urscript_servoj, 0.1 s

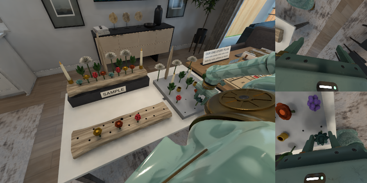R joints 62 111 -102 94 116 -55 -78, 163 -654 87, 1 0 -100, -94 35 -1, 47. L joints 137 90 -118 122 143 -128 79, 326 423 309, 0 0 -100, 0 100 0, 110. Torso joints 400. Base. Head -43 44. Camera 105 -56 607, 52 -49 -70, -68 -73 0
servoj([1.0904, 1.9318, -1.7861, 1.6337, 2.0237, -0.9620, -1.3601]) # right
rq_move(147) # right
servoj([2.3835, 1.5721, -2.0590, 2.1378, 2.5026, -2.2293, 1.3763]) # left
rq_move(0) # left
set_torso([0.400])
set_base([0.000, 0.000, 0.0000])
set_head([-0.7534, 0.7731])

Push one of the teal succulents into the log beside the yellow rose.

servoj([1.0786, 1.9454, -1.6765, 1.7742, 1.9530, -1.0584, -1.1509]) # right
rq_move(156) # right
servoj([2.3842, 1.5704, -2.0583, 2.1358, 2.5050, -2.2303, 1.3766]) # left
set_head([-0.7520, 0.7733])
